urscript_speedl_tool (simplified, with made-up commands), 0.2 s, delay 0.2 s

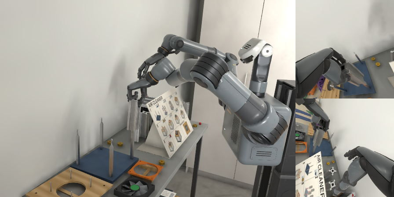R 41 328 1460, -1 100 0, -94 -1 -35, 96, tips 17 -13 122, 29 106 123, 6 107 125, -18 107 121. L -36 395 1211, -10 99 6, 98 11 -16, 12, tips 16 -26 123, 25 -64 124, 6 -45 64, -14 -43 56. Base. Camera 697, 2 29 96, 100 -6 0

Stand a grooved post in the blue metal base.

right: speedl(in_tool([0.000, 0.000, 0.000, 0.00, 0.00, 0.00]), a=5)
right: rq_move(0)
right: set_thumb([0.000, 0.000, 0.000])
right: set_index([0.000, 0.000, 0.000])
right: set_middle([0.000, 0.000, 0.000])
right: set_ring([0.000, 0.000, 0.000])
left: speedl(in_tool([0.001, 0.000, 0.028, 0.00, 0.00, 0.00]), a=5)
left: rq_move(255)
left: set_thumb([0.000, 0.000, 0.000])
left: set_index([0.000, 0.000, 0.000])
left: set_middle([0.000, 0.000, 0.000])
left: set_ring([0.000, 0.000, 0.000])
set_base([0.000, 0.000, 0.00])
